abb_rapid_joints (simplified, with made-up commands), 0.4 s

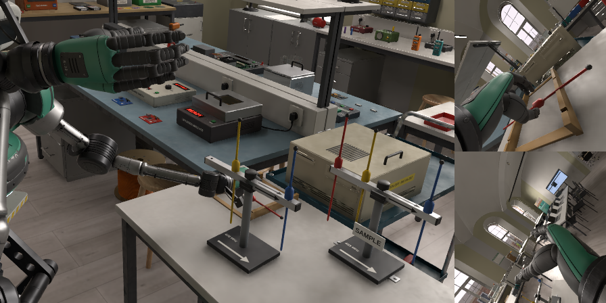R joints 62 40 -7 137 25 -85 123, 442 -199 681, 76 63 15, 62 -78 10, 96, tips 15 -12 123, 21 106 124, 4 106 125, -13 107 122, -28 104 102. L joints 34 27 -24 60 -38 -56 75, 637 479 58, 28 52 -81, -62 -54 -57, 39, tips 15 -20 124, 24 -74 125, 6 -74 125, -10 -40 66, -22 -39 60. Torso joints 331. Base. Camera 558 -868 822, 0 91 -42, 100 4 7
T_ROB_R: MoveAbsJ [61.7,39.5,-7.2,137.0,24.8,-85.1,123.2], v10, fine, tool0;
T_ROB_R: g_MoveTo 96.0;
T_ROB_R: Set_thumb [15.0,-12.0,123.1];
T_ROB_R: Set_index [21.1,105.6,124.2];
T_ROB_R: Set_middle [4.0,106.3,125.3];
T_ROB_R: Set_ring [-12.5,106.7,121.6];
T_ROB_R: Set_little [-28.1,104.4,102.2];
T_ROB_L: MoveAbsJ [33.5,27.3,-24.3,60.3,-38.1,-55.9,75.3], v10, fine, tool0;
T_ROB_L: g_MoveTo 38.7;
T_ROB_L: Set_thumb [15.0,-19.9,124.3];
T_ROB_L: Set_index [23.8,-73.6,125.0];
T_ROB_L: Set_middle [6.2,-73.6,125.0];
T_ROB_L: Set_ring [-10.2,-40.2,66.0];
T_ROB_L: Set_little [-21.7,-38.6,60.0];
Set_torso [331.0];
Set_base [0.0,0.0,0.0];

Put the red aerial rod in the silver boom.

T_ROB_R: MoveAbsJ [61.6,39.5,-7.3,137.0,24.8,-85.0,123.2], v10, fine, tool0;
T_ROB_L: MoveAbsJ [34.8,26.8,-24.6,56.7,-39.2,-53.9,77.1], v40, fine, tool0;
T_ROB_L: g_MoveTo 35.3;
T_ROB_L: Set_thumb [15.0,-22.9,124.3];
T_ROB_L: Set_index [23.8,-71.6,124.9];
T_ROB_L: Set_middle [6.2,-71.6,125.0];
T_ROB_L: Set_ring [-10.3,-40.4,65.5];
T_ROB_L: Set_little [-21.4,-38.6,60.0];
Set_base [0.0,0.1,0.0];
